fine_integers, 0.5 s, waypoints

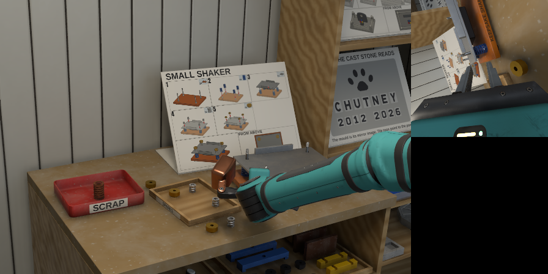R 592 -218 73, 62 -72 -33, -22 24 -95, 32. Camera -315 905 762, 65 -67 -36, -71 -71 3
59159,-21798,7285,-8012,21313,-15253,3187

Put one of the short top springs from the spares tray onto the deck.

63652,-18572,6371,-9755,26248,-8537,3187
